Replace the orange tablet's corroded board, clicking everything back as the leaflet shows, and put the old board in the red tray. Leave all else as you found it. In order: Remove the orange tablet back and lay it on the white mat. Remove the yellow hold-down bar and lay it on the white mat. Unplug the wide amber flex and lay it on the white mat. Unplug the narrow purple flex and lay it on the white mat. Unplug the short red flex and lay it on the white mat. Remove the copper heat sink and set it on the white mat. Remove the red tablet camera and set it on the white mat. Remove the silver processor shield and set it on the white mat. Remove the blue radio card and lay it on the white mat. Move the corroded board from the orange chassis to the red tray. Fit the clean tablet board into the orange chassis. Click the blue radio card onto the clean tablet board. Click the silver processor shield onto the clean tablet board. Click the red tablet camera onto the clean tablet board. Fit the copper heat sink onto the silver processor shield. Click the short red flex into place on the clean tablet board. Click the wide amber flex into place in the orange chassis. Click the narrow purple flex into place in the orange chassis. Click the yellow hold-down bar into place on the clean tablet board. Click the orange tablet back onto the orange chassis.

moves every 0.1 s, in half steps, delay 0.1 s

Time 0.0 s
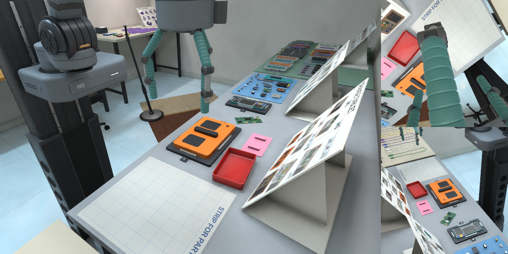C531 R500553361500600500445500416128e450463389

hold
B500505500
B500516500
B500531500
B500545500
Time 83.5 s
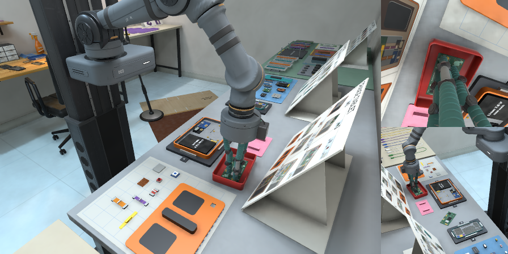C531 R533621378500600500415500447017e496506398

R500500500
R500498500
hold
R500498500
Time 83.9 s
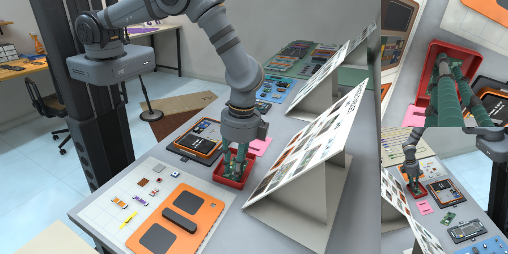C531 R533621378500600500415500447030e496506398

R500494500
R502480501
R504466509
R517454539
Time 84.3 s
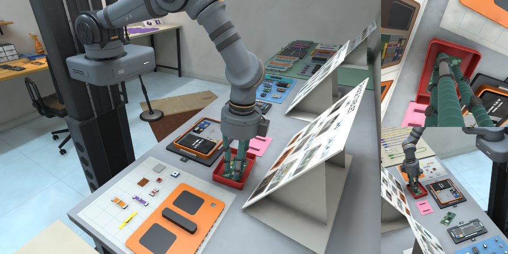C531 R534618379500600500415500447030e496504398

R529450573
R544460603e522470567
R550472616500498502500e527486572
R550482620
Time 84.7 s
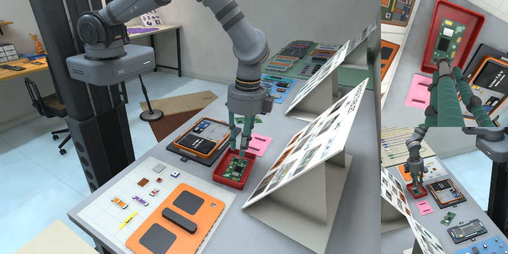C531 R540609396500600499415500447030e498496407

R550488620
R552494619
R553496621
R551502622500498500500
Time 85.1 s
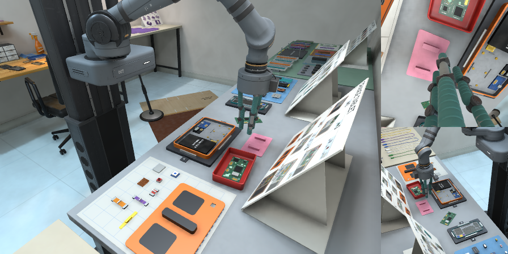C531 R552607421500600500416500446030e505495424

R553506621
R550510620
R550516618
R548524610
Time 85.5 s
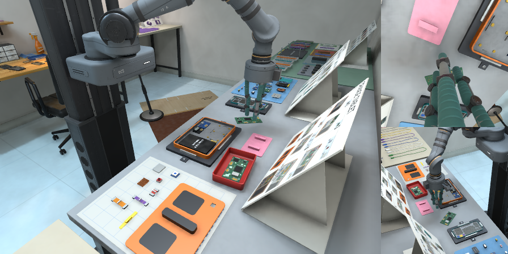C531 R562608447500600499416499446030e514499441

R543532597501498498500
R529534565
R514530536
R505518511
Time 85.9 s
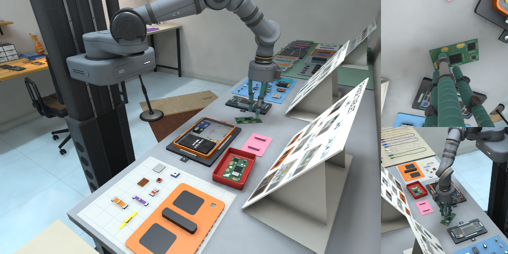C531 R570615465500600500416499445030e522507455

R502506501
hold
hold
R500508500
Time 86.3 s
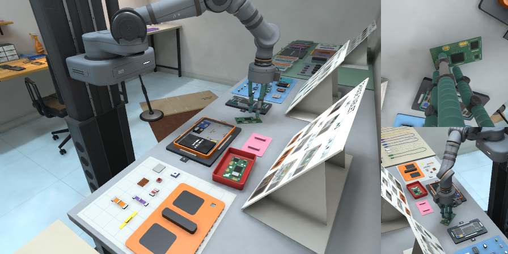C531 R570616466500600500416500445030e522509456

R500516500
R500522502
R500520502502498500500
R498518500
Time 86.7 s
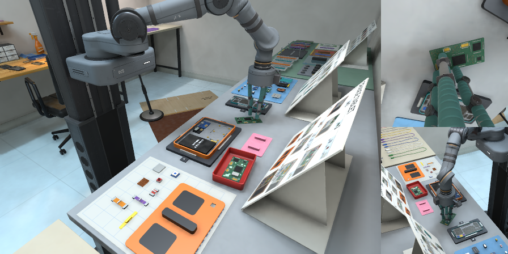C531 R570620467500600500417500445030e523511457

R500514498500500498500
hold
hold
hold
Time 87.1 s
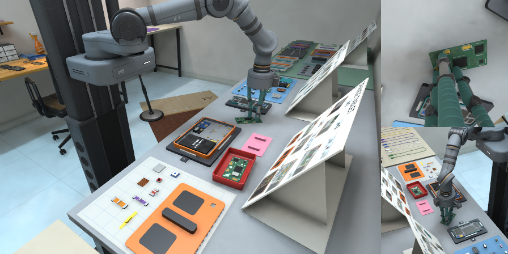C531 R570622466501600500417501445030e523513457

R500500500500500500470
hold
hold
hold
hold
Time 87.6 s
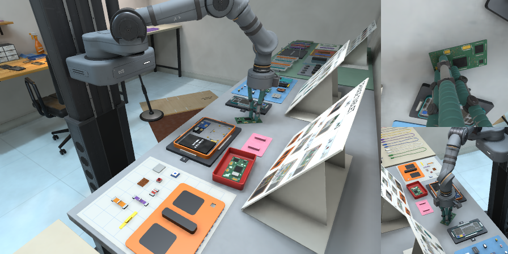C531 R570622466501600500417501445018e523513456

hold
hold
hold
R500496500
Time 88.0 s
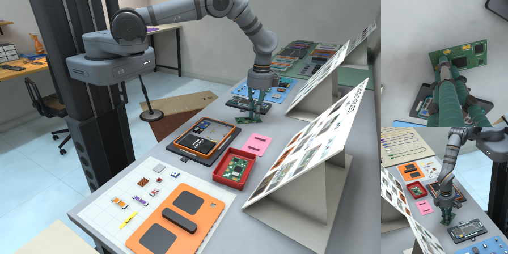C531 R570622466501600500417501445017e523513456

R500492500
R500484500
R500476500
R498476500
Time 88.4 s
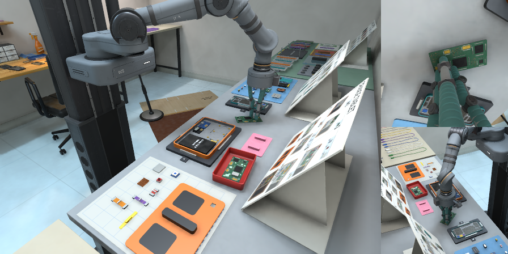C531 R570621466501600500417501445017e523512456

hold
R500498500
hold
hold
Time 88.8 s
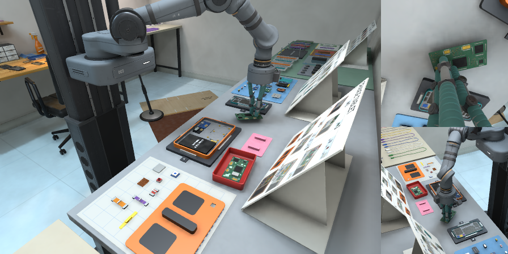C531 R570617466501600500417501445017e522509456

R495486497500506500500
R490472492500514500500
R472462476500538502500e474464477
R456462461500562502500e459458464
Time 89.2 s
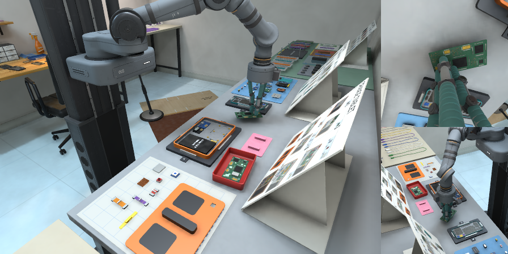C531 R569615466501600500414501449017e521507456

R446468451500576502500
R441478450500580502500
R441486450500582502500
R441490450500582502500
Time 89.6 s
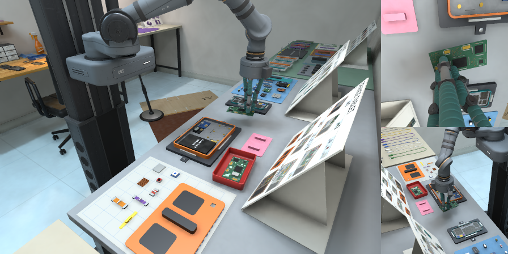C531 R559608456501600500400501499017e512498448

R439494450500584502500
R439498450500582502500
R441502450500582502500
R443504450500582502500
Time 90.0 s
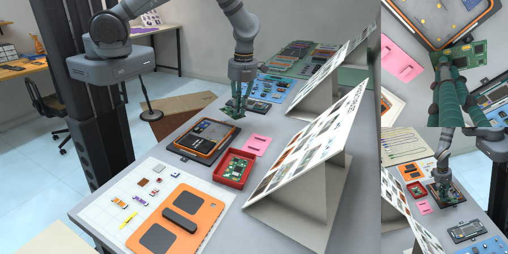C531 R546607445501600500418501557017e503491440

R441510450499584502500
R441514450499582502500
R444522452500578502500
R448530455500572502500e471518466
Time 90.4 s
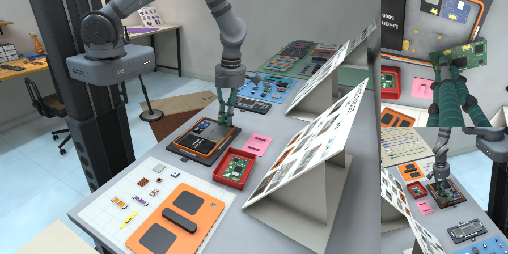C531 R533609434500600499466501594017e496488433

R466530467500550502500
R482526484500526500500
R493520496500512500500
hold
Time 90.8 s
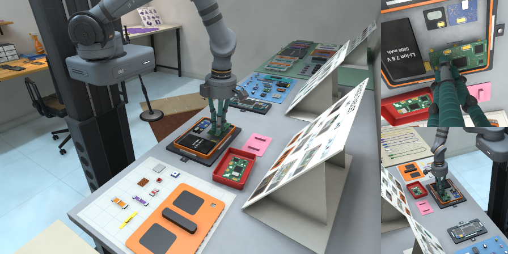C531 R525615427500600500503500600017e492492427

hold
hold
hold
R500506500498502499500
